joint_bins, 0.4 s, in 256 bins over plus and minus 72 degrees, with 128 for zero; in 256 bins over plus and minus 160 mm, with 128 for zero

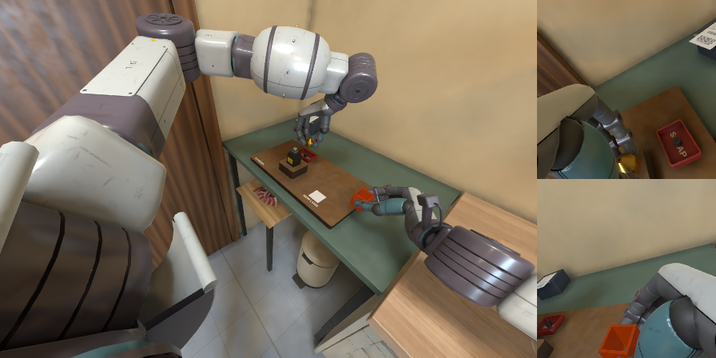R joints 107 35 -92 127 22 -50 134, 616 175 93, 1 82 -57, 100 -1 0, 34, tips 22 29 153, 29 83 154, 6 83 155. L joints 147 60 -118 109 79 -111 141, 661 443 140, 1 -1 -100, 14 -99 1, 19, tips 21 -36 153, 33 -76 154, 8 -76 154. Torso joints 418. Base. Camera 193 67 468, 45 60 -66, 80 -60 0

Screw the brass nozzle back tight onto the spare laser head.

128 128 128 128 128 128 128 41 128 128 128 128 128 128 128 128 128 143 125 109 120 157 125 165 9 128 128 128 128 128 128 128 128 128 128 128 128 128
